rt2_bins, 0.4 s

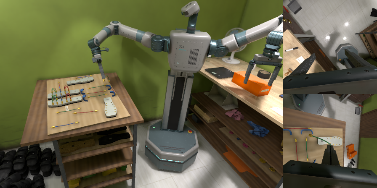R 297 -622 224, 35 34 -87, 84 29 45, 2. L 472 380 370, 0 0 -100, 0 -100 0, 128. Base. Camera 1527 -204 833, -86 -9 -51, -12 99 4

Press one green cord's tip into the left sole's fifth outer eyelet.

0 166 153 127 148 120 183 255 128 128 128 128 128 128 0 128 128 128
